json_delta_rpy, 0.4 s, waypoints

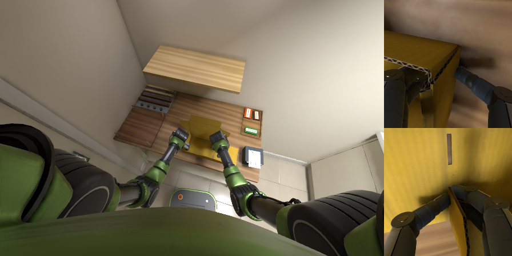R 477 -115 19, 17 20 -97, 10 97 22, 0, tips 0 -3 143, 12 11 146, -12 11 146. L 450 113 25, 4 -34 -94, 15 93 -33, 17, tips 0 17 143, 12 -18 145, -12 -17 145. Base. Head 8 61. Camera 93 10 982, 48 7 -87, 14 -99 0

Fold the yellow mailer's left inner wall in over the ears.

{"right": {"position": {"x": 0.1, "y": -0.7, "z": -11.6}, "rotation": {"roll": -0.5, "pitch": 0.0, "yaw": 0.0}, "thumb": {"thumb_x": 0.0, "thumb_y": 7.9, "thumb_z": -3.0}, "index": {"index_x": 0.0, "index_y": -12.1, "index_z": -3.4}, "middle": {"middle_x": 0.0, "middle_y": -8.5, "middle_z": -3.0}}, "left": {"position": {"x": 0.3, "y": -8.2, "z": 4.2}, "rotation": {"roll": 0.0, "pitch": 0.1, "yaw": 0.0}, "grip": 0.19, "thumb": {"thumb_x": 0.0, "thumb_y": 4.0, "thumb_z": 0.2}, "index": {"index_x": 0.0, "index_y": -4.4, "index_z": 0.0}, "middle": {"middle_x": 0.0, "middle_y": -4.3, "middle_z": 0.1}}, "base": {"forward": 0.0, "left": -0.2, "turn_left": 0.0}}
